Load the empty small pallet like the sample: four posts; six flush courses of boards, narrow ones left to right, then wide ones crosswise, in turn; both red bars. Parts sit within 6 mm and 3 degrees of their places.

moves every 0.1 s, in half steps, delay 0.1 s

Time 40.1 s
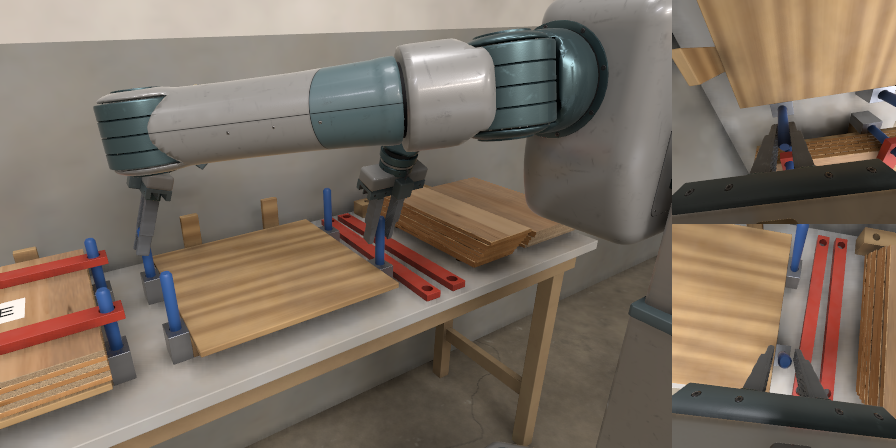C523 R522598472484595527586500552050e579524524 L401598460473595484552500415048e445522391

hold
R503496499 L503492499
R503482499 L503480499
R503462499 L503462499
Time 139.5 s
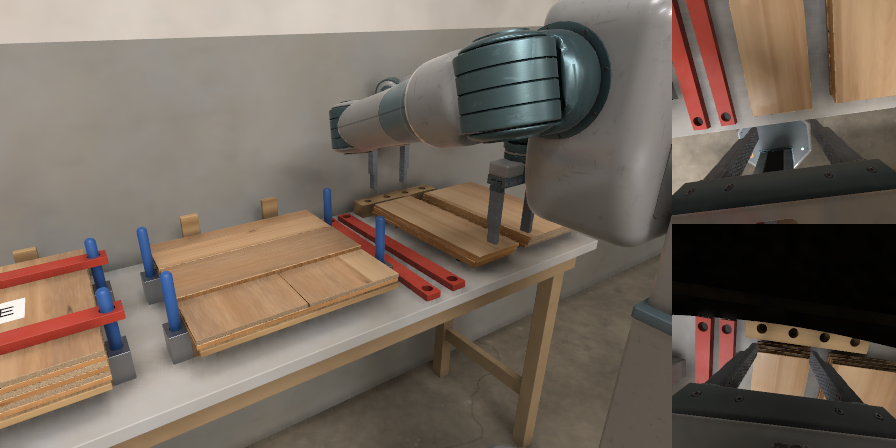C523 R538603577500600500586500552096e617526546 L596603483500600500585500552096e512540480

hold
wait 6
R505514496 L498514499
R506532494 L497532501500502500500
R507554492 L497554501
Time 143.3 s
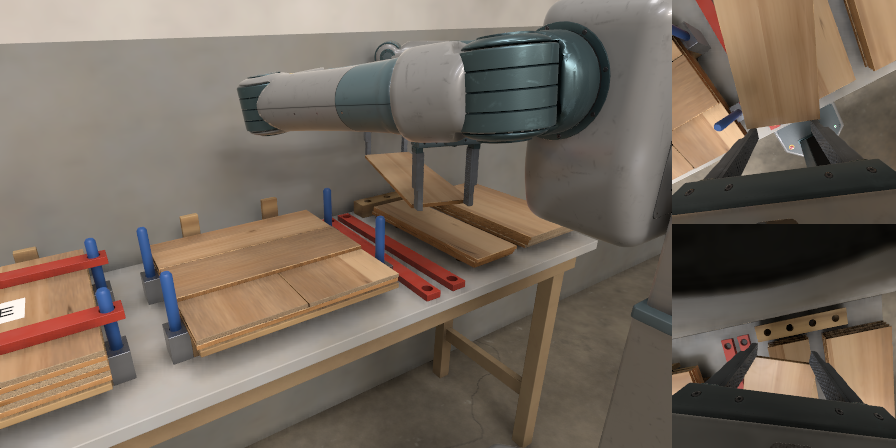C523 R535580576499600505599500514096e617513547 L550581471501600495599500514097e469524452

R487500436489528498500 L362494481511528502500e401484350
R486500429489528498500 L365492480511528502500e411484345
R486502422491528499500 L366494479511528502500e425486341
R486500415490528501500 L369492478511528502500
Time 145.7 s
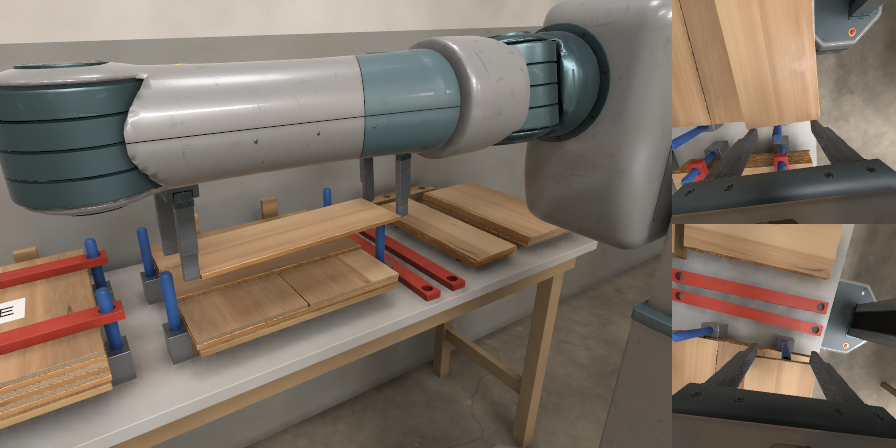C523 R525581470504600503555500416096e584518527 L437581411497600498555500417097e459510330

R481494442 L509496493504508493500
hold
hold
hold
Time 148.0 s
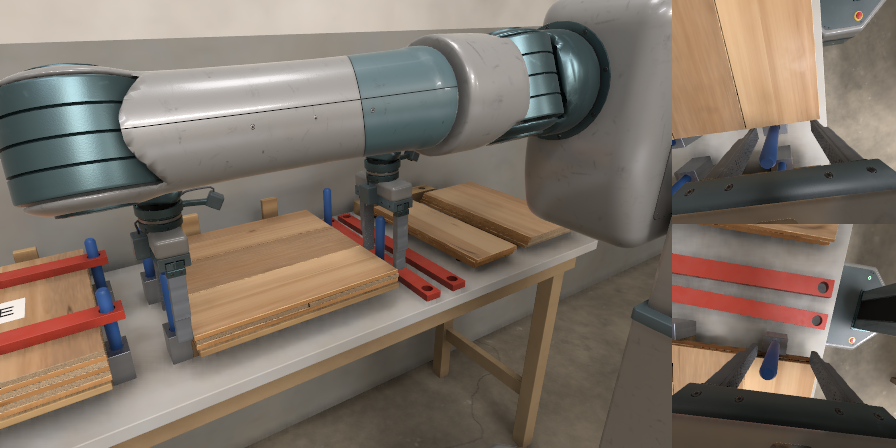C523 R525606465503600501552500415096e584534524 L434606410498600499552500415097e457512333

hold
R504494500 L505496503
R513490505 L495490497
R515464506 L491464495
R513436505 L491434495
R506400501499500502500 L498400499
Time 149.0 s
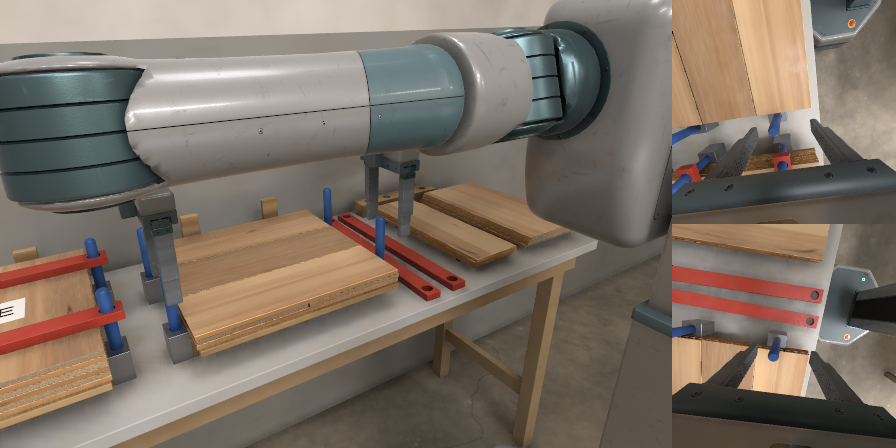C523 R527584469500600500552500415096e588520531 L434585412499600501552501414096e458510332

R549478613500494500500 L561476597498494499500
R553494622498492499500 L571494600500492500500e461518586
R553498627500490500500 L575498596500490500500e462516587
R553500627501488498500 L580498589500488500500e467514587
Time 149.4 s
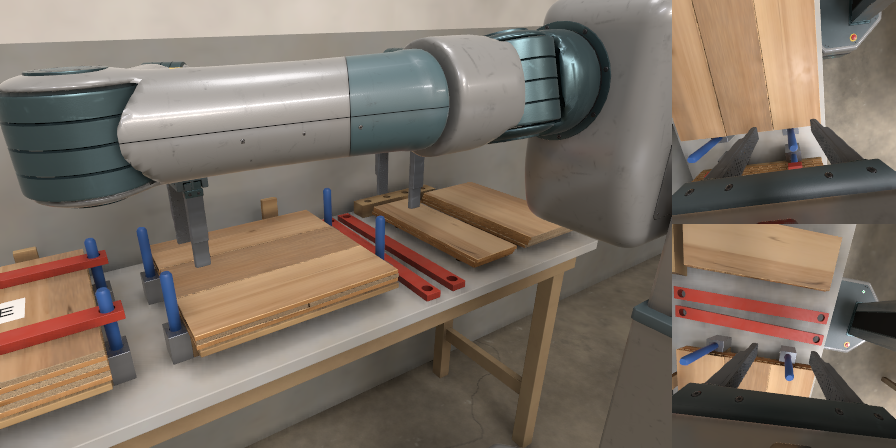C523 R535580488500600499555499417096e605518542 L444581428500600499555500416096e452513346

R553500627501486498500 L584498582500486500500e470512589
R550498627501484498500 L588498578500484500500
R549498629500482500500 L594498572501482498500
R546500630502478501500 L602500568501480498500
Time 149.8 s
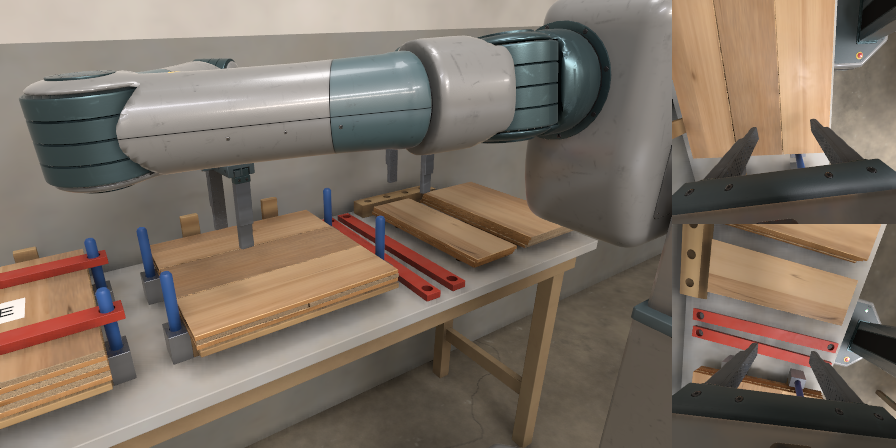C523 R544580511501600499562499422096e622518549 L458581443500600499562500422096e447515361

R544500629502476501500 L608498562503476499500
R542500630502472501500 L615498557502472501500
R540498628500470500500 L623498552500470500500e492512612
R535498625500468500500 L627500548500468500500e497510619
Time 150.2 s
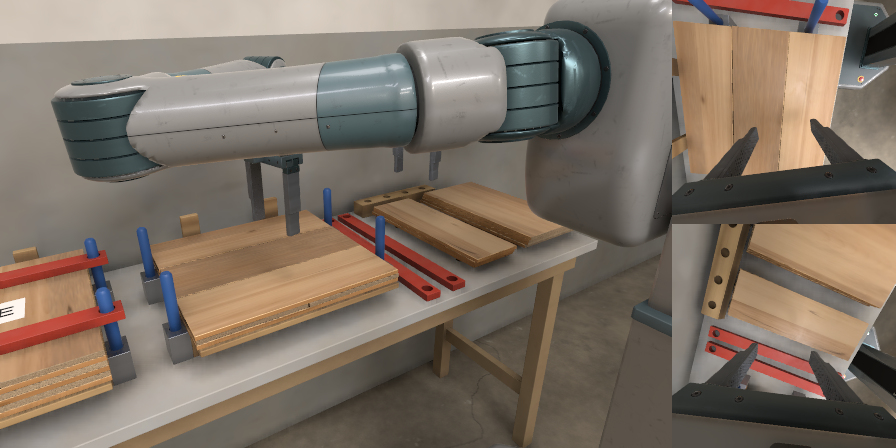C523 R551581534500600499573499432096e636517552 L477581454499600500573500432096e445518378

R532500619502468501500 L630500543501466498500
R527500611502466501500 L634498538501466498500
R522500604503464499500 L636500534501466498500
R515498595503464499500 L637498532501464498500
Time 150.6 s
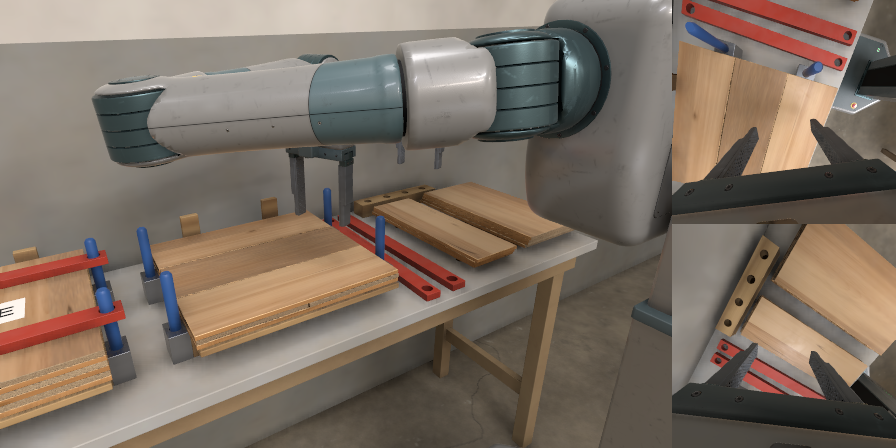C523 R556581555500600499586499448096e641516553 L500581462500600500585500448096e446520400

R512498589502464501500 L636500530500464500500e534512646
R509498580502464501500 L637498528500462500500e545508650
R506498571502464501500 L637498528500464500500e558508653
R503498562502464501500 L637498528501462498500e567514645
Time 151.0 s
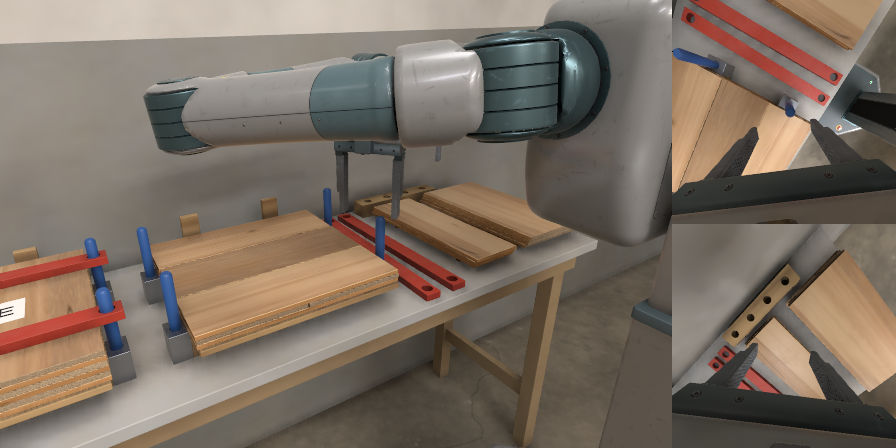C523 R558581570501600499595499468096e641516553 L523581467499600500595501468096e453522427

R500498556502464501500 L635500527499462497500e579516640
R498498550502464501500 L635498527499462497500e587510636
R495500544503462499500 L634500529501464498500e597510630
R494500538503462499500 L635498531501464498500
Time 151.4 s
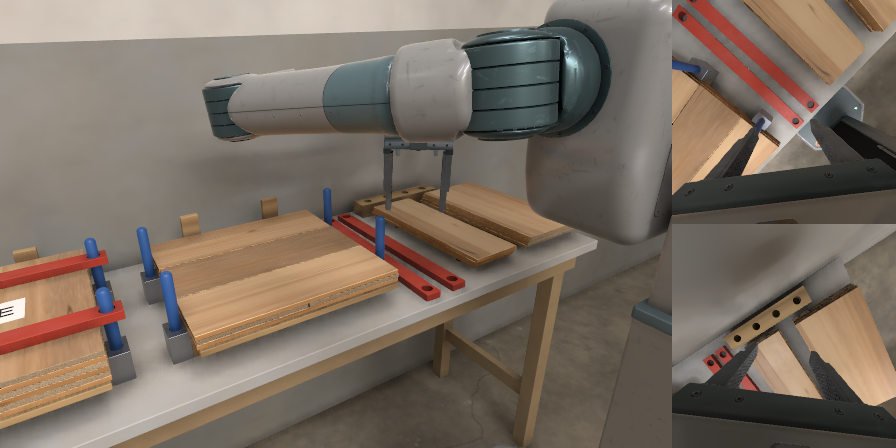C523 R558581580500600499599500490096e638515552 L547581472500600499600500490096e469524452

R492496530502462501500 L634498533500462500500
R493498524502464501500 L634500533500462500500
R491498515500462500500 L633500535501462498500
R491498511501462498500 L631498538501462498500
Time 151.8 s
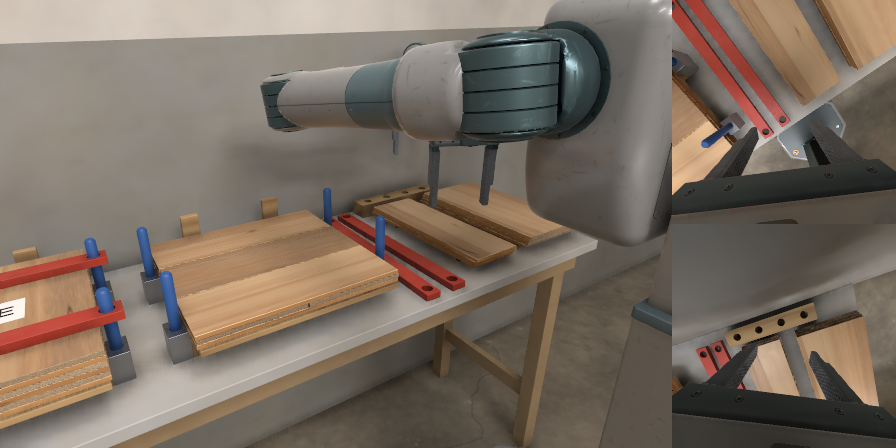C523 R557581586500600500599500513096e634515552 L570581479499600499599501513096e491525472

R490498506500462500500 L630498540501462498500
R490498501502462501500 L629498542501462498500e621482563
R491498495502462501500 L627500545503462499500e616462555
R493498489502464501500 L622498549503462499500e608462546
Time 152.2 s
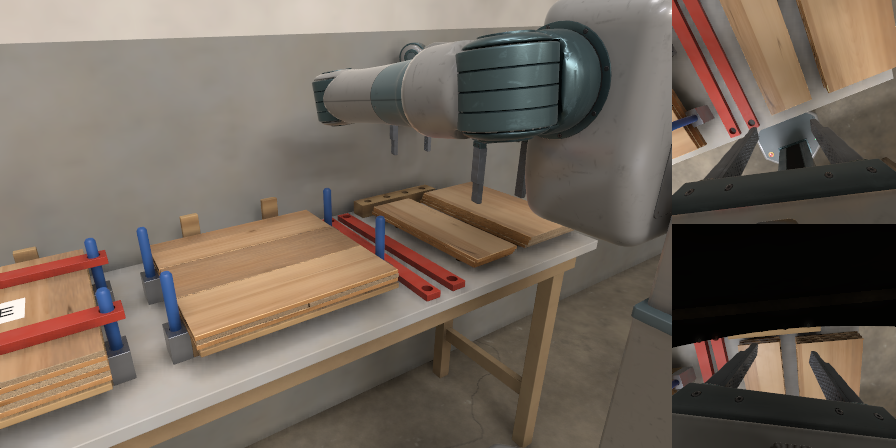C523 R555582588500600500593500536096e632514551 L593582486500600499594501535096e513522484

R494498487500466500500 L610500547503466499500
R495498488500472500500 L586498539501472498500
R497498489501480498500 L560498529501480498500
L531498514
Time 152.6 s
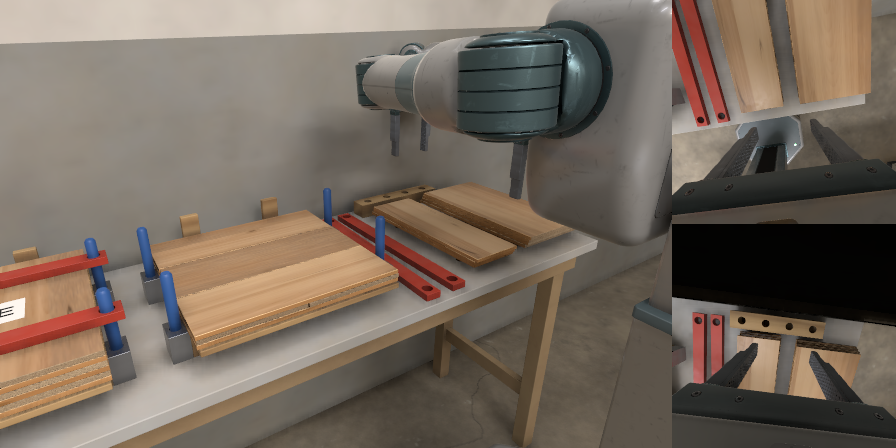C523 R554582586500600500585500553096e632515551 L612582494499600499585501553096e529519489

R499496495500496500500 L514498504
hold
hold
hold
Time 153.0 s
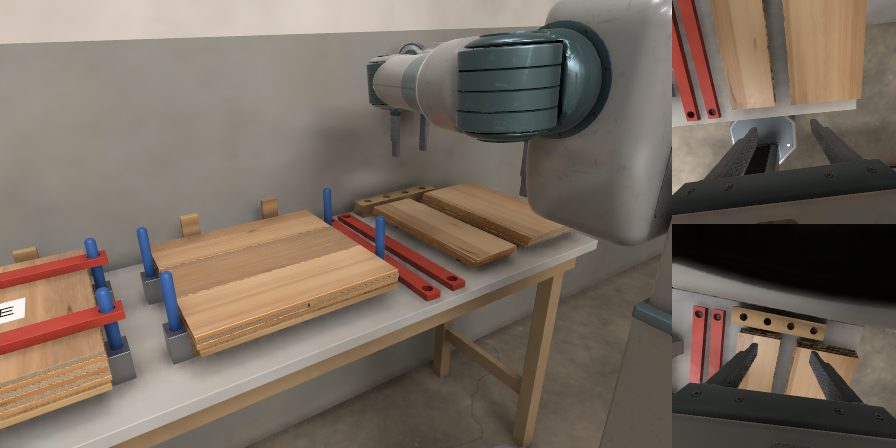C523 R554581586500600500583500556096e632514551 L615582496500600500583500556096e531520490

B500499499
B501491497
B502476494
B503461491
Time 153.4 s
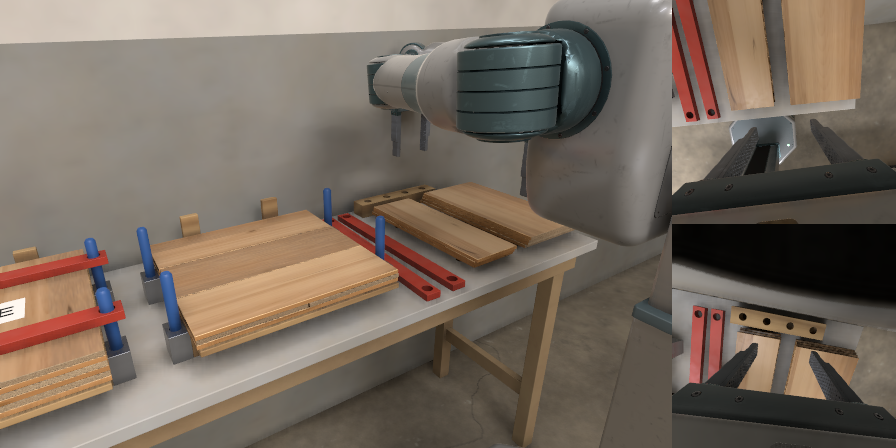C523 R556581587501600500583499555096e637514554 L616581497500600500583500555096e535520493

B503453488
B503452487
B503460489
B502474493
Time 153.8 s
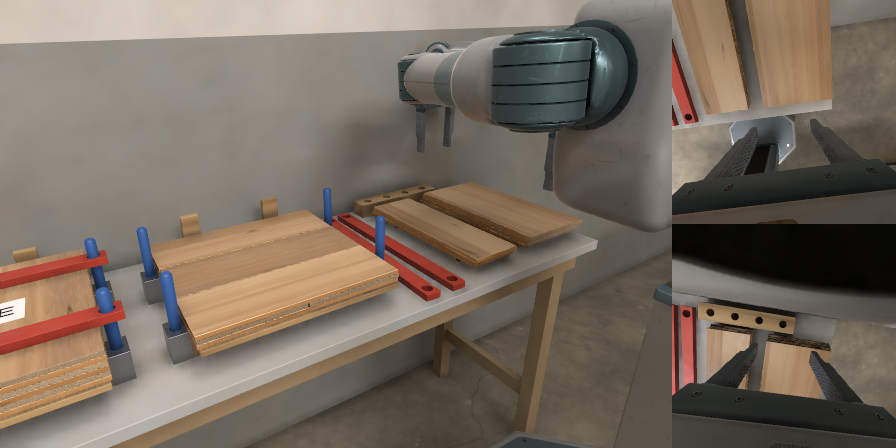C523 R581582601500600500585500552096e658515564 L637582508500600499585501552096e554520507

hold
hold
hold
hold
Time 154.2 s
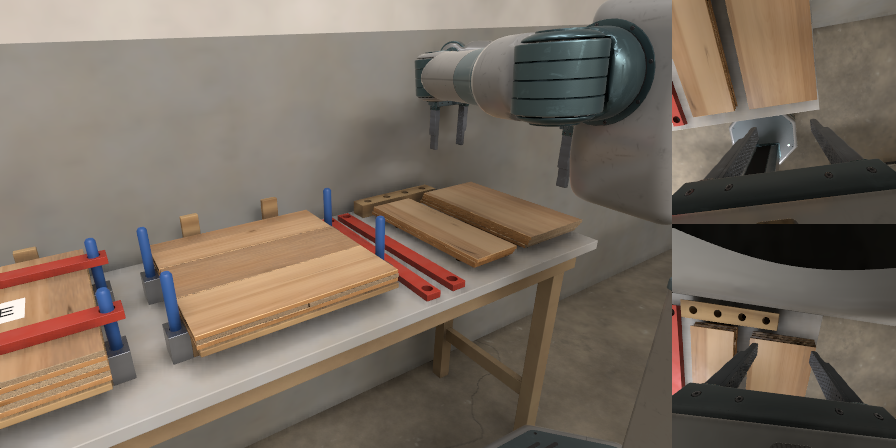C523 R584581602500600500585500552096e660514565 L640581510500600500586500552096e556519508

hold
L506500501
hold
hold
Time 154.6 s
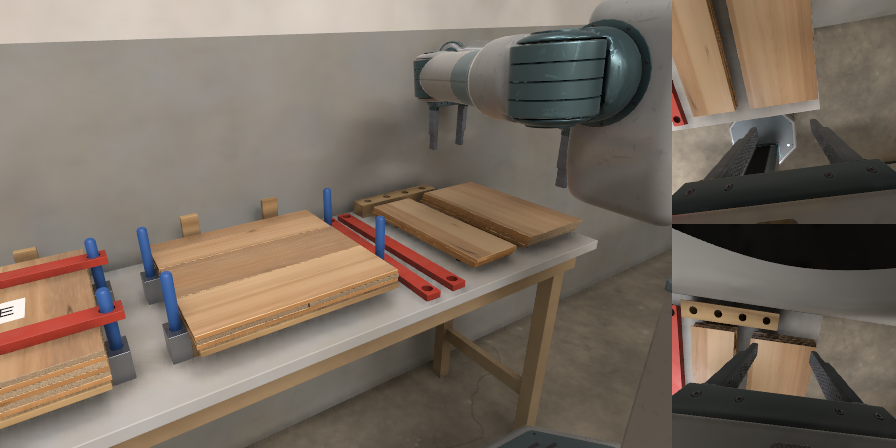C523 R585582603500600500586500552096e661515565 L641582510500600500586500551096e557520508

hold
hold
hold
hold
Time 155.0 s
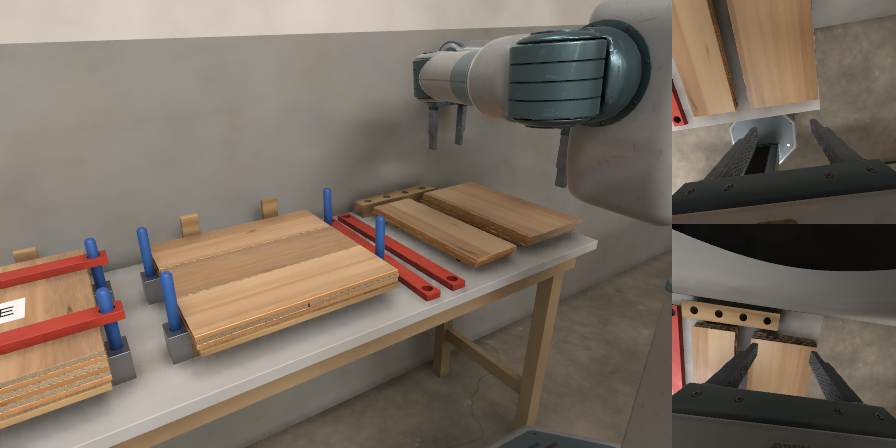C523 R584581603500600500585500552096e661514565 L640582510500600500586500552096e556520508

hold
hold
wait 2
R499500497 L499500497
R499514497 L498514499
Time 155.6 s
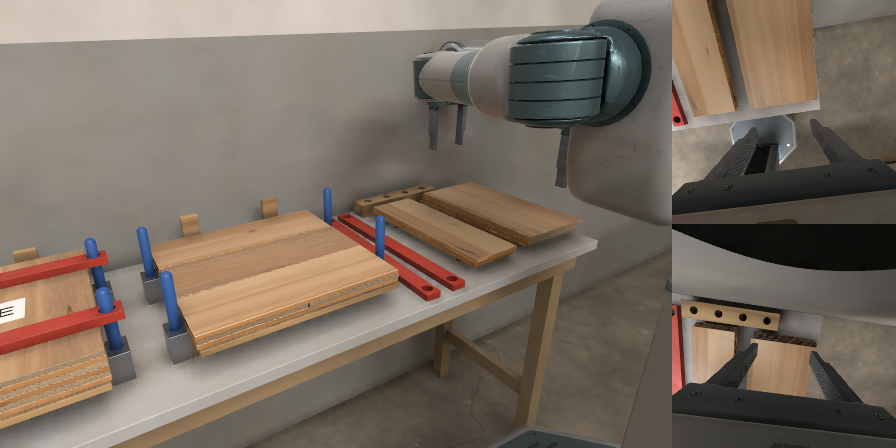C523 R584582603500600500586500552096e661515565 L641582510500600500586500552096e556520508

R499532497 L498534499
R501566498 L499566502
R501592498 L498594503
R503616499 L497614505
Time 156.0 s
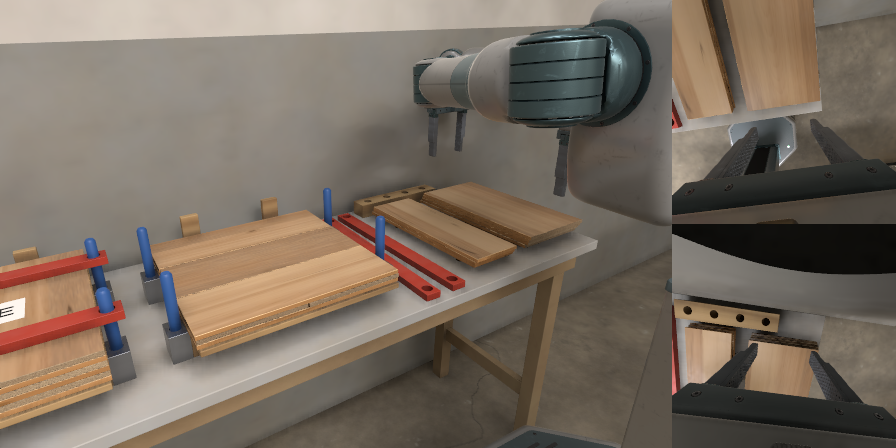C523 R585592603500600500585500552096e660520564 L641592511500600500586500552096e556526507

R503620499 L497620505
R501608498 L498608503
R502586497 L496588502
R502554492 L496556502
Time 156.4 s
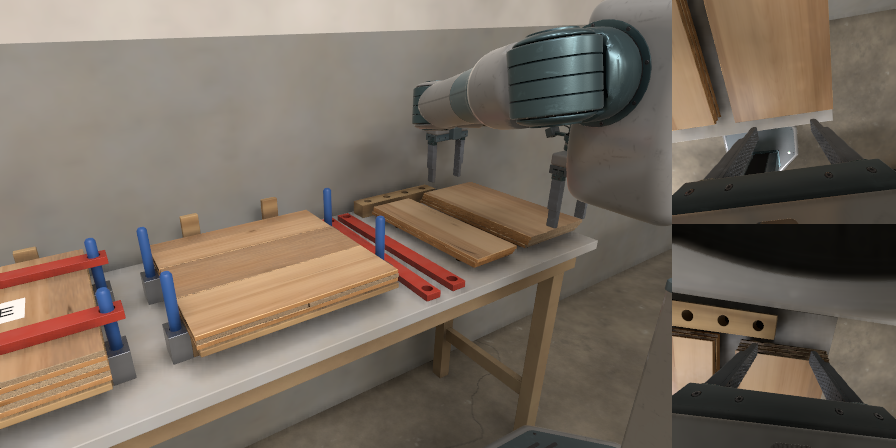C523 R585611603500600500586500552096e659530563 L640611512500600499586500552096e556537505

R504528489 L495528504
R503508490 L497510505
R505502491 L494502506
R509498485 L491500511
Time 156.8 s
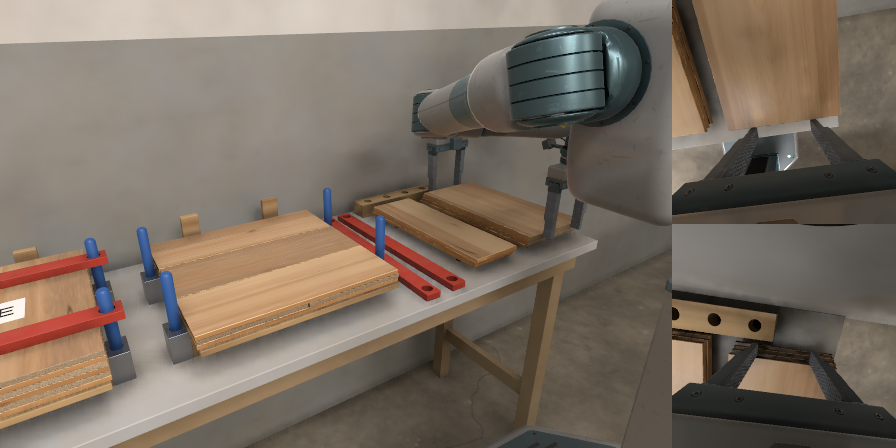C523 R586615602500600500585500552096e660532563 L639615513500600500586500552096e556539505

R513498478 L487498518
R513498475 L486498520
hold
hold
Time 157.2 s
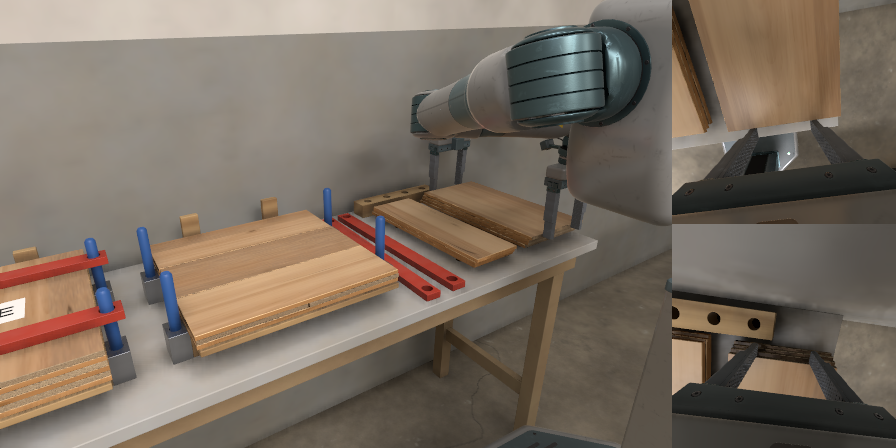C523 R586614602498600503586500551096e663532563 L640615513502600497586500551096e555540504

R510502476
L482498522
R512500477 L482494522
R512486477 L482482522
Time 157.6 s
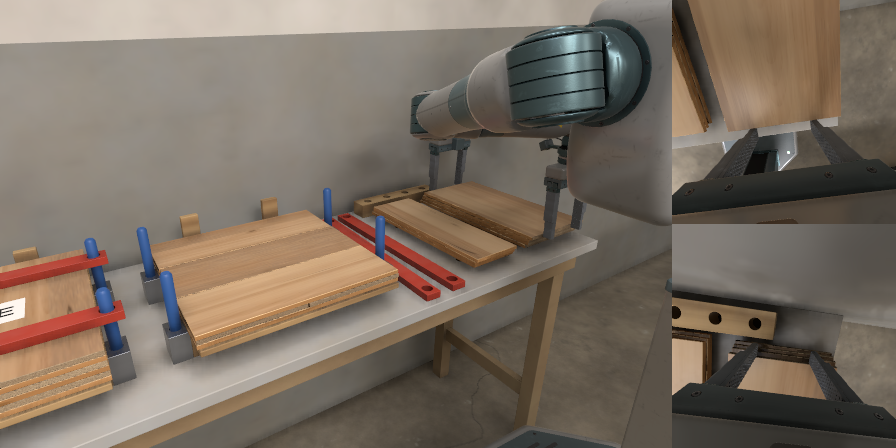C523 R586614602498600504586500552096e663532563 L640615513502600496586500552096e555540504

R512468477 L482462522
R509434477 L484428523
R509406477 L481400521
R508390475491502495500 L465384512509502505500
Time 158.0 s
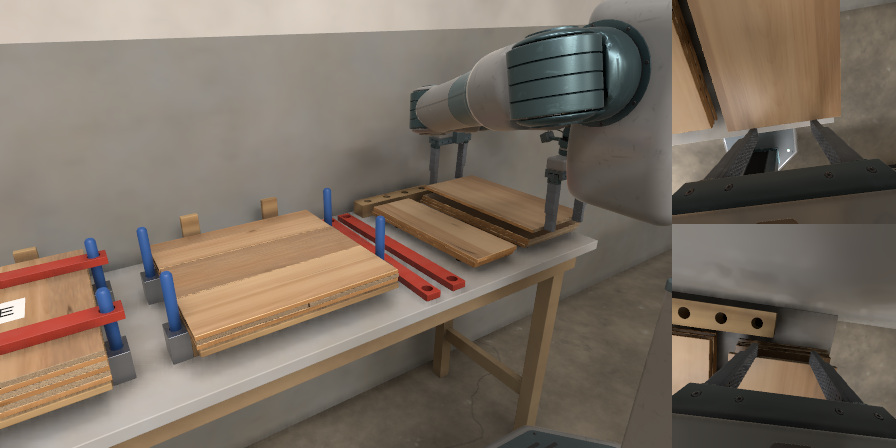C523 R586605602498600504586500551096e664527564 L640606513502600496586500551096e555534506

R509392473491508495500 L444386497509508505500
R507418469491516495500 L413412481510516503500
R506446466491524495500 L387440467510524503500
R505468461490528497500 L369462462510528503500
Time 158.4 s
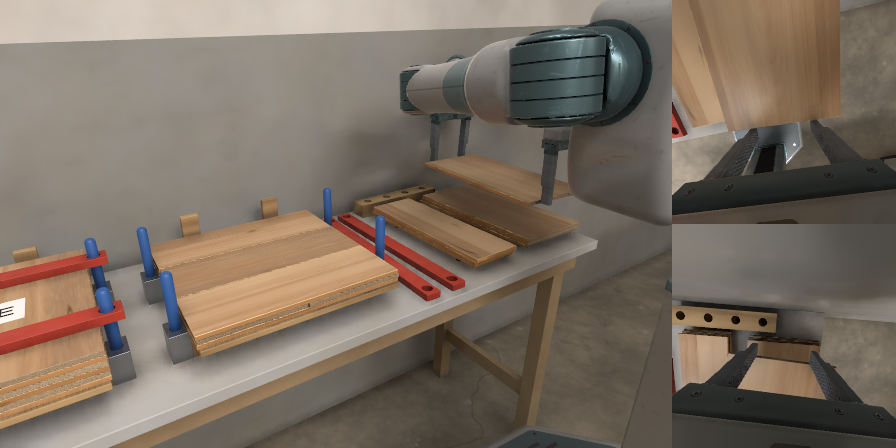C523 R586589601498600504591500542096e665519565 L630590507502600496591500542096e544525505

R505478456490530497500 L360470461510532503500
R505480452490532497500 L361472464510532503500
R506480448490532497500 L362472467510532503500
R504480442489532498500 L361472471510532503500
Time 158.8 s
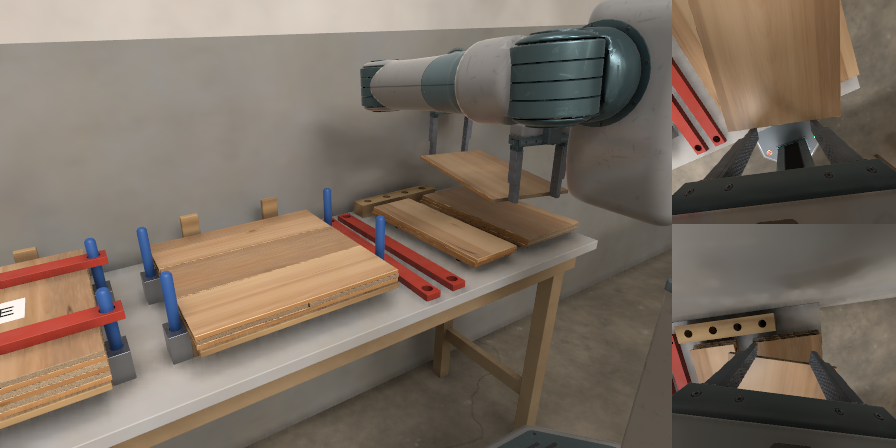C523 R586585598499600505598500521096e667517566 L607586496501600496598499521096e522522497

R503480437489532498500 L364472475510532503500
R502480434489530498500 L369474478508532502500
R499482432489530498500 L379474484509530501500e387468407
R497484438488524500500 L404478494509524501500
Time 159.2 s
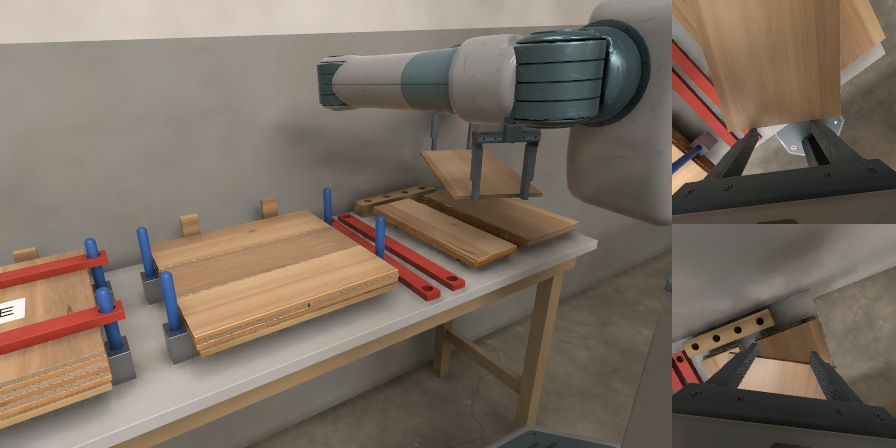C523 R587582593500600505600500498096e669516566 L585583488500600495600500498097e501518482

R495488446488518500500 L432480504512518500500
R495492457488510500500 L464486514512510500500
hold
hold
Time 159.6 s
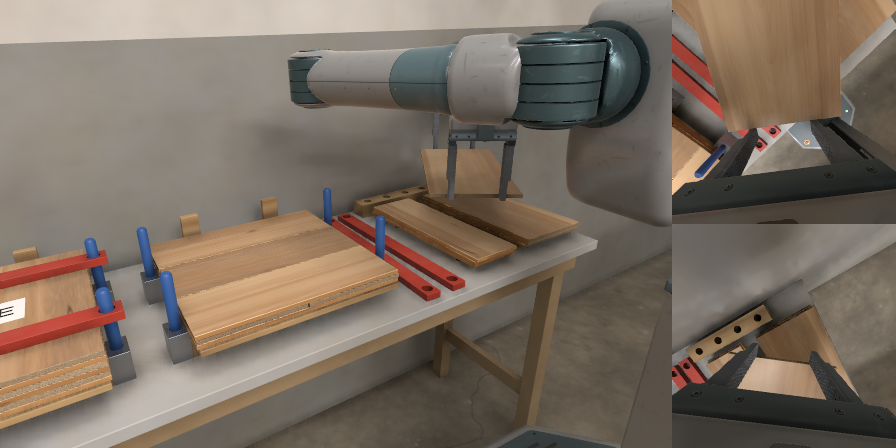C523 R587581589501600504599500489096e669515566 L576582486500600496599500489097e493516474

hold
B500501501
B502506507
L501492522 B504515518
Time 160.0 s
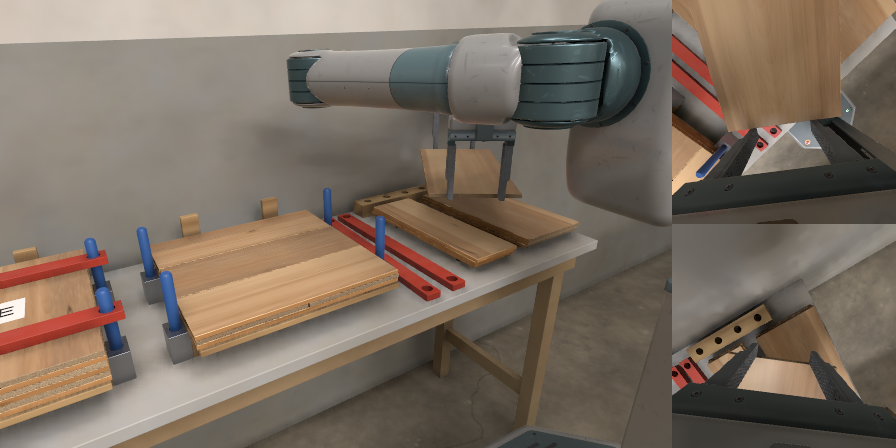C523 R586581589500600504599500490096e667515566 L575582486499600495599500490097e492516473

B507526530
B510537543
B512547554
B513555562
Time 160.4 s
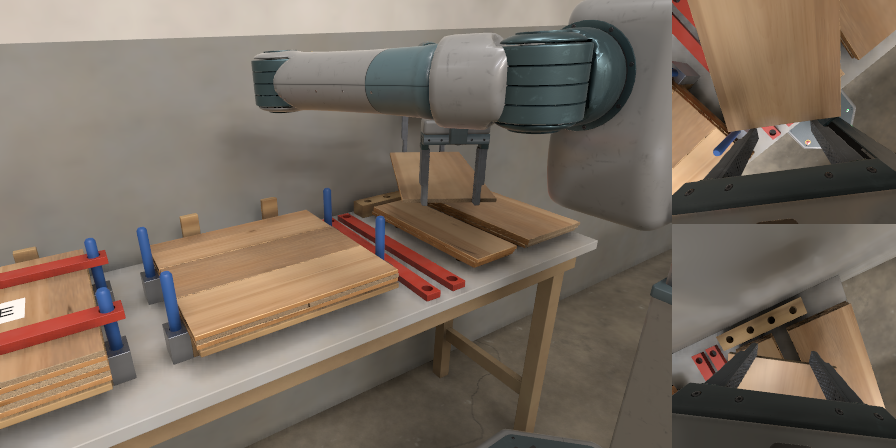C523 R550581578500600504600500501096e634515565 L552582474500600495600500502097e471516451

B514560568
B515564573
B515565575
R502496469 B515565575
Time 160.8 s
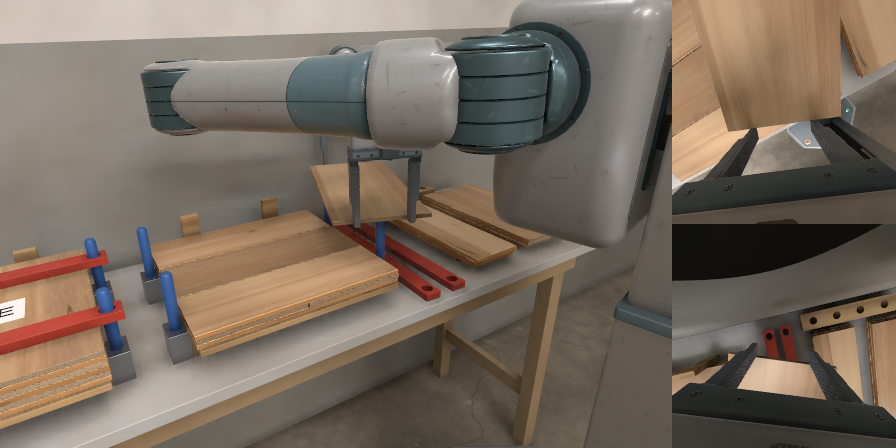C523 R491581548499600504597500523096e576515554 L514582447501600496597500523097e441516408

B514562572
B513558567
B512551560
B511543550
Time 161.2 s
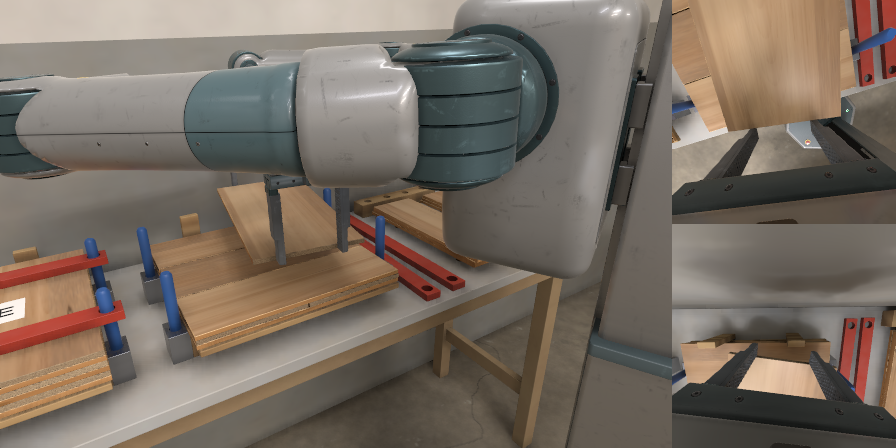C523 R442581509499600504591499542096e525515532 L486582414502600496591499542097e421516362

B509533539
B506523527
B503511514
hold
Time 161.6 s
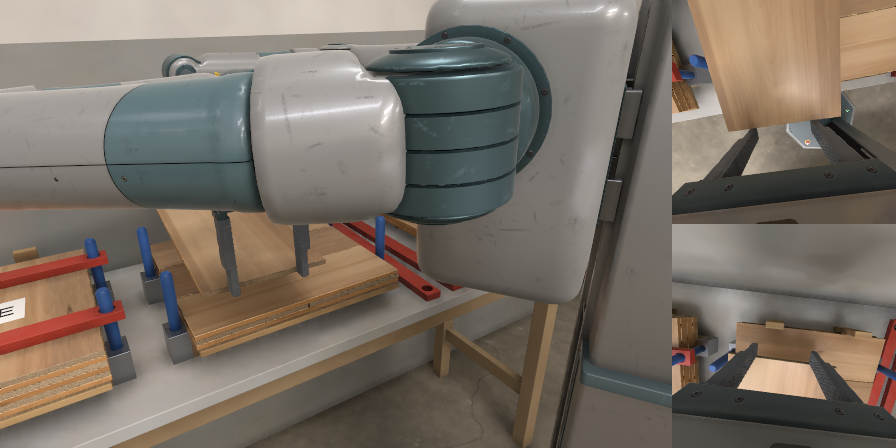C523 R424581489499600504587499549096e505515519 L476582399503600497587499549097e416516341

hold
hold
hold
hold
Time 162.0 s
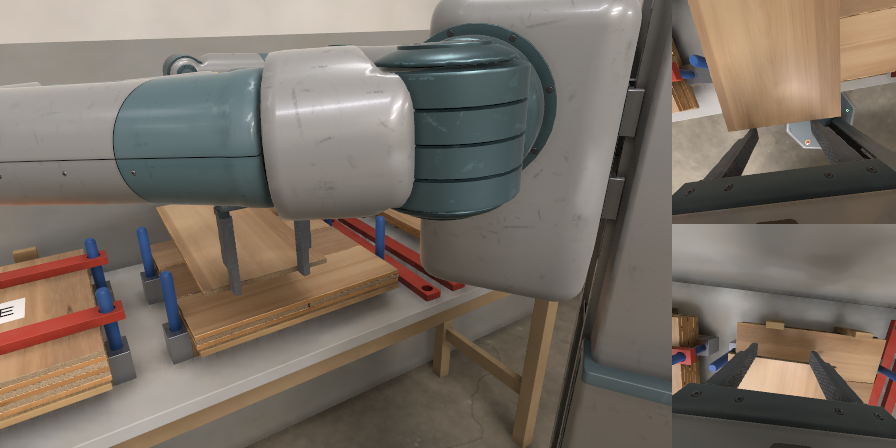C523 R425581491498600504587500549096e505515520 L477582400502600496587500549097e416516342

hold
hold
hold
hold
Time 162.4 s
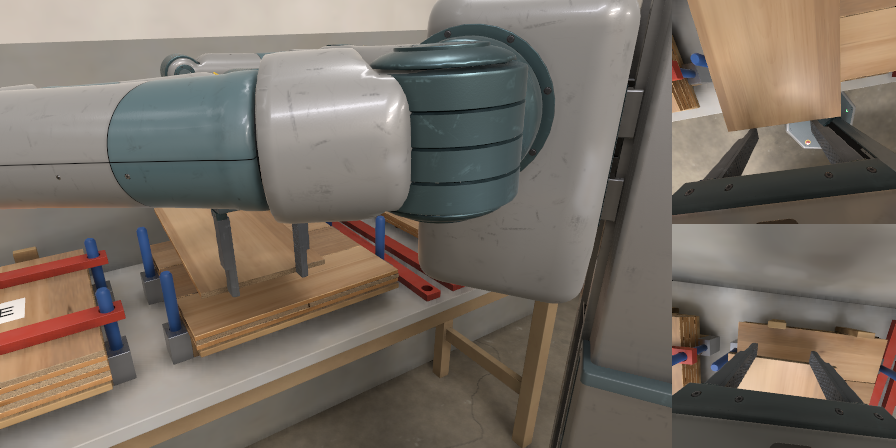C523 R425581490498600504587500549096e505515519 L476582400502600496587500549097e416516341

hold
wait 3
R501498479 L481492528
R488500486493496496500 L470494538
R466502498493494496500 L456496555509496505500
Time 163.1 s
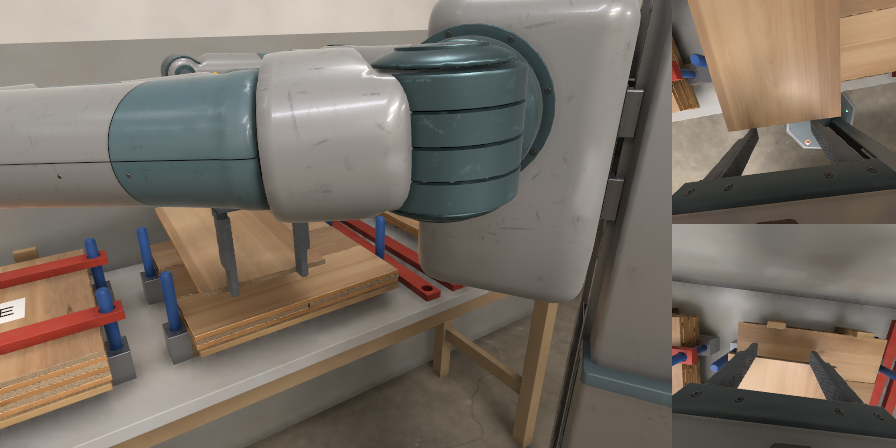C523 R424581491498600504587500549096e504515519 L476582400502600496587500549097e416516342

R451510508 L445504565509494505500
R457538505491494495500 L453532556509494505500
R477568496 L469562540
R497588486 L484582523
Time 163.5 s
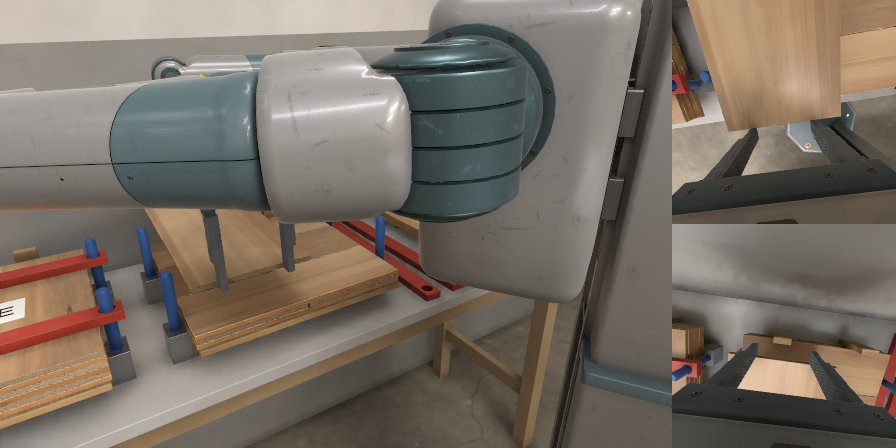C523 R415585496499600503586500552096e499518514 L469586407503600496586500552097e417520342

R505588484495498497500 L491582515
R506572482 L493566512e505544491
R506552482 L494546510
R504532486 L492528514
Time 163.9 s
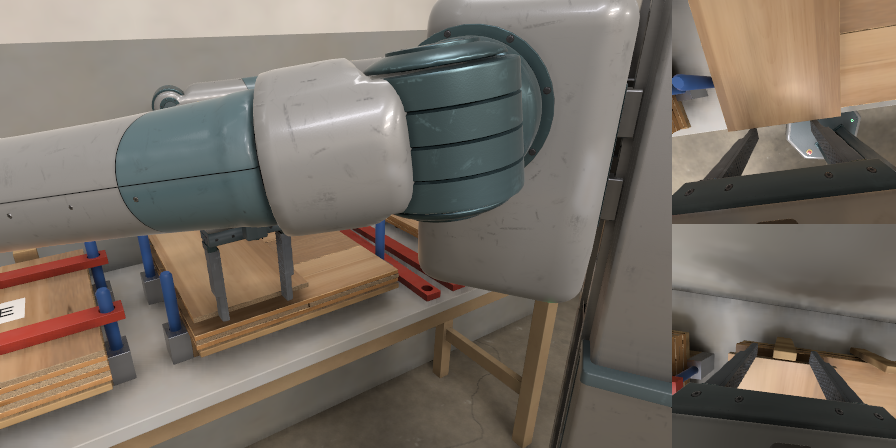C523 R414599496499600502585500552096e499525512 L469600408502600497585500552097e418529341

R502518489 L490514517
R503510490 L490508517
R504506489 L491502515
hold
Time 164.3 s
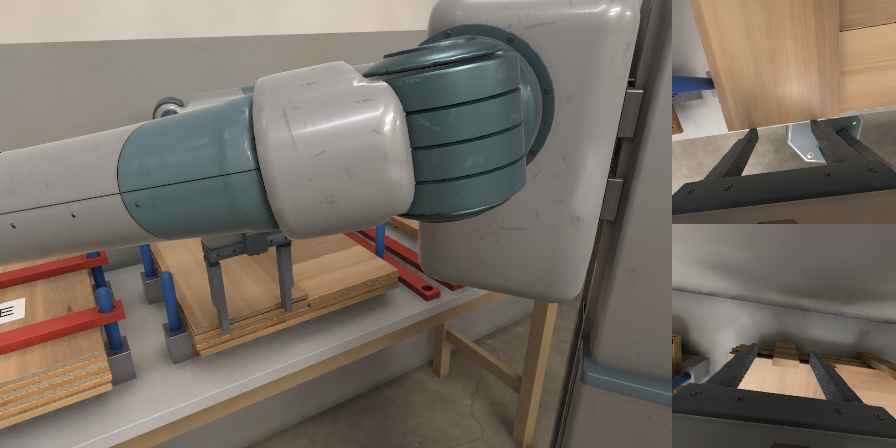C523 R414603497499600502585500552096e498527511 L468604408502600498585500552097e418531341

L493496512
hold
hold
R500498493 L500494500
R493494503 L505490491
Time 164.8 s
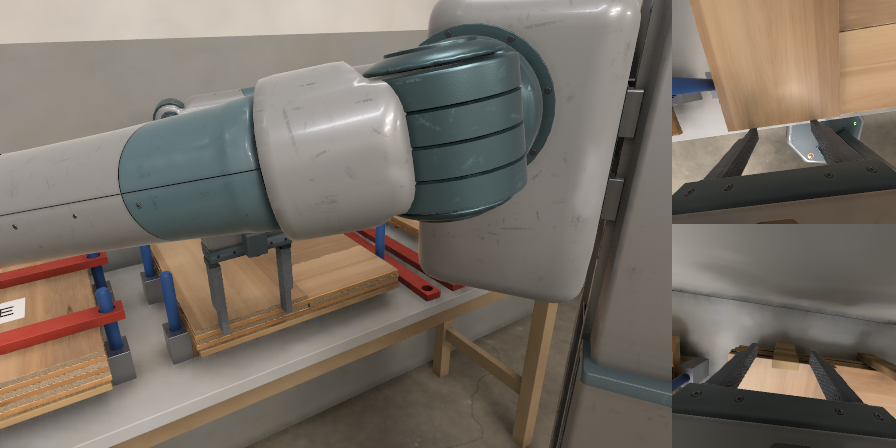C523 R414604497499600502585500552096e498527511 L468604408501600498585500552096e418531341

R493470508 L507468488
R497444510 L511446490503498502500
R502424504500496500500 L523426504502494501500
R508420502500490500500 L543422518500490500500
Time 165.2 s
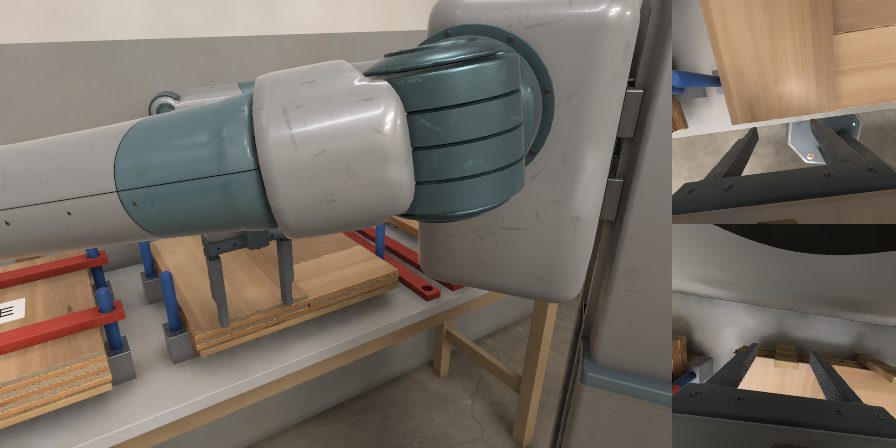C523 R413596498500600501585500553096e497523511 L469597407500600500585500553096e417527341

R513442501500482500500 L570442539500482500500e511468591
R518468501500474500500 L593468555500476500500e521488617
R522490499500470500500 L607490566500472500500e535504637
R523496497500470500500 L611498568500470500500
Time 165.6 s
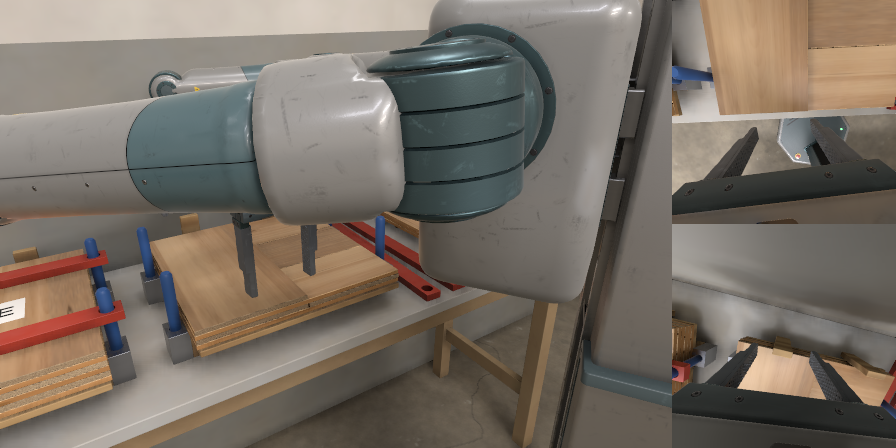C523 R415589499500600501577500564096e499519514 L483589416500600500577500564096e420523360

R525498494498470499500 L611498571500470500500
R527498493500470500500 L609498572500470500500
R529498490500470500500 L607498575501470498500
R530498488500470500500 L604500576501470498500
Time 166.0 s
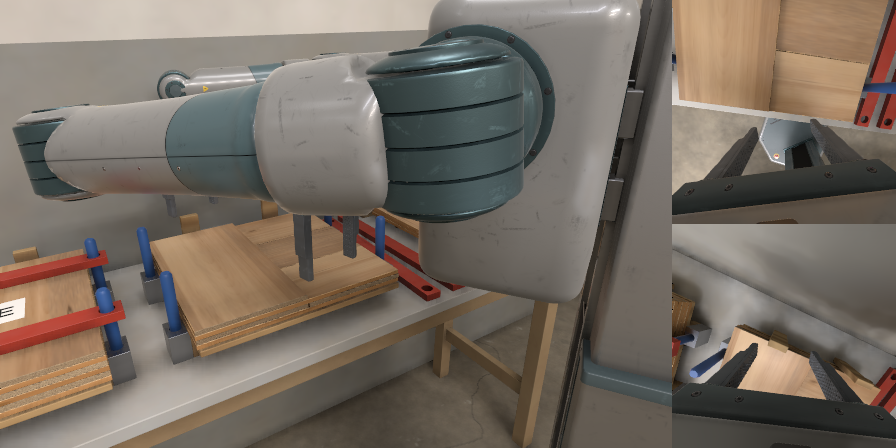C523 R419589498499600501564500577096e503519517 L502589429500600500564500577096e431526384

R533498484500470500500 L602498579501470498500
R535498484501470498500 L599498580500470500500
R535498484501470498500 L593498579502470501500
R534496485500472500500 L585498572502472501500
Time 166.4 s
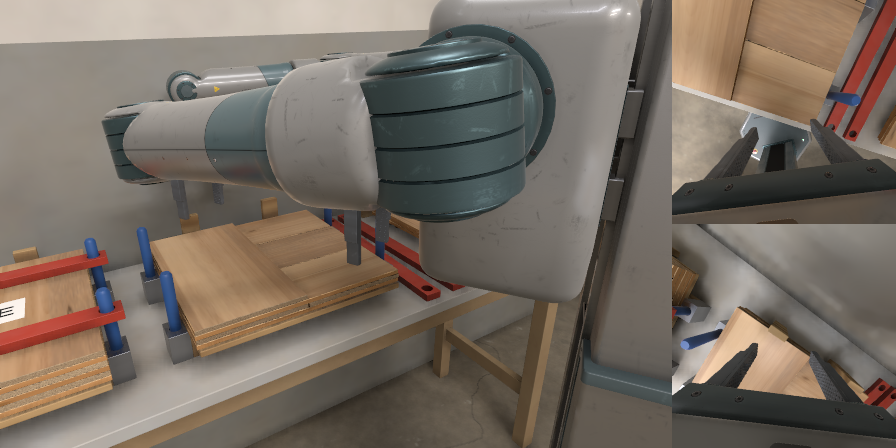C523 R425589496500600501549499587096e507519520 L520589443500600499548501587096e446527404

R527496486498478499500 L567498556503478499500
R522498487498486499500 L546498539503484499500
R512498491500492500500 L524498522
hold
